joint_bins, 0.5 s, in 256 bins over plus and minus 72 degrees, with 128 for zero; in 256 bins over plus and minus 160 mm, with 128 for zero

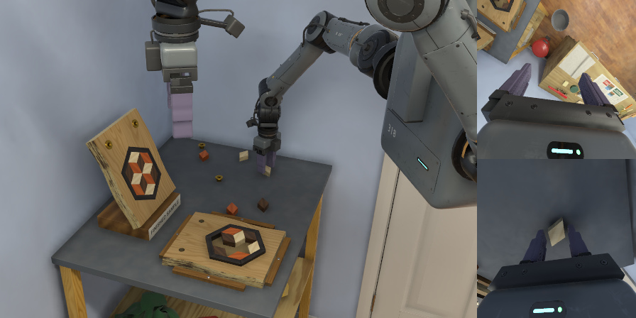R joints 29 87 -91 68 -30 17 -49, 181 -726 875, 0 0 -100, -77 -64 0, 44. L joints 146 -5 -139 64 -79 72 140, 530 72 1472, 0 0 -100, 0 100 0, 94. Torso joints 744. Base. Camera 586 842 1839, -17 -85 -50, -98 18 2

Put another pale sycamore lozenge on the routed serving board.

128 128 128 128 128 128 128 51 128 128 128 128 128 128 128 255 128 128 128 128
